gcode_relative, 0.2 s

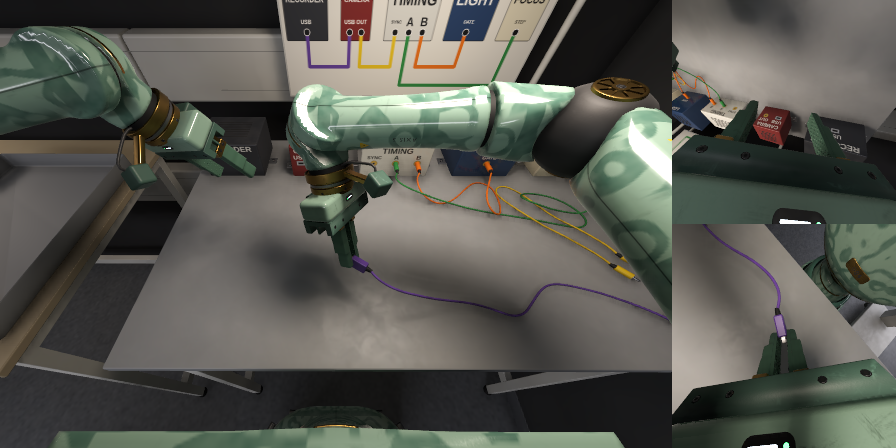R 377 -21 100, -43 -21 -88, -81 52 27, 11. L 513 186 170, 30 -39 -87, 34 90 -28, 70. Base. Head 0 52. Camera 163 0 462, 61 0 -79, 0 -100 0

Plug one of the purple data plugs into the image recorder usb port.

T1 G91 G1 X5.2 Y18.0 Z5.2 A3.0 B3.9 C-12.1 S0.0
T2 G91 G1 X-16.4 Y-0.1 Z4.6 A-3.9 B1.6 C-1.7 S62.0
